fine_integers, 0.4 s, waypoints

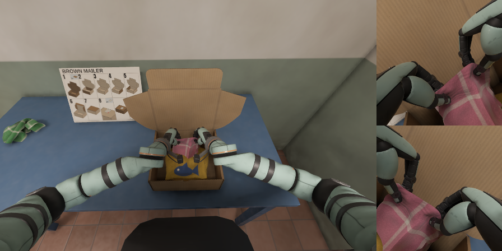R 465 -47 149, 32 33 -89, 93 10 36, 0, tips 14 35 103, 17 47 104, 4 48 104. L 463 27 150, 32 -32 -89, -93 8 -36, 0, tips 12 -30 105, 17 -42 105, 2 -41 106. Base. Head -2 49. Camera 82 -3 700, 64 -2 -77, -3 -100 0
46451,-4694,14906,19619,23041,7237,21,1411,3486,10264,1735,4747,10439,402,4785,10383,46345,2702,14973,-19781,22875,-7276,0,1244,-2976,10543,1697,-4217,10541,245,-4141,10555,0,0,0,-302,8511

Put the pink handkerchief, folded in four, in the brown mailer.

42412,-4808,10862,20736,23667,6149,0,1453,4346,9934,1674,4095,10211,411,4581,10277,42262,2720,10925,-20839,23551,-6124,0,1451,-4981,9777,1631,-2892,9940,336,-3645,10299,0,-4,-1,-297,8513
